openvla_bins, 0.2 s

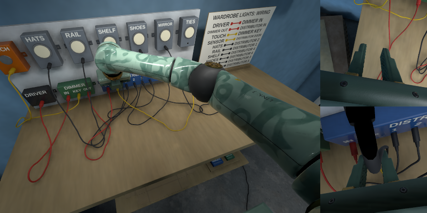R -188 -88 623, -19 27 94, 94 -22 25, 24. L -447 37 340, -19 26 95, 94 -24 25, 27. Base. Head -20 45. Camera 470, 0 -71 -71

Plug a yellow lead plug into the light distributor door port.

147 144 97 128 136 137 105 128 128 128 128 128 128 61 128 128 128 128 128
